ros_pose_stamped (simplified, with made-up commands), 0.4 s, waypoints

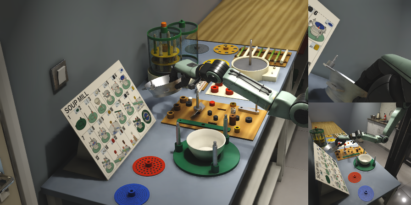R 778 -86 146, 48 -20 -86, 79 -34 52, 0, tips 19 51 147, 32 66 150, 8 67 150, -14 51 67. Base. Camera -66 1457 1059, 46 -74 -49, -87 -50 -6
pose: {position: {x: 0.7775, y: -0.0863, z: 0.1457}, orientation: {x: 0.804, y: 0.531, z: 0.148, w: 0.224}}
gripper: {position: 0.0000}
thumb: {thumb_x: 0.0195, thumb_y: 0.0510, thumb_z: 0.1471}
index: {index_x: 0.0317, index_y: 0.0659, index_z: 0.1502}
middle: {middle_x: 0.0080, middle_y: 0.0671, middle_z: 0.1501}
ring: {ring_x: -0.0136, ring_y: 0.0514, ring_z: 0.0675}
base: {forward: 0.0000, left: 0.0000, turn_left: 0.000}

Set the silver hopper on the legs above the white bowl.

pose: {position: {x: 0.6617, y: 0.0030, z: 0.2045}, orientation: {x: 0.771, y: 0.543, z: 0.199, w: 0.267}}
thumb: {thumb_x: 0.0264, thumb_y: 0.0885, thumb_z: 0.1266}
index: {index_x: 0.0254, index_y: 0.0420, index_z: 0.1387}
middle: {middle_x: 0.0062, middle_y: 0.0450, middle_z: 0.1370}
ring: {ring_x: -0.0136, ring_y: 0.0510, ring_z: 0.0677}
base: {forward: -0.0001, left: 0.0000, turn_left: 0.000}
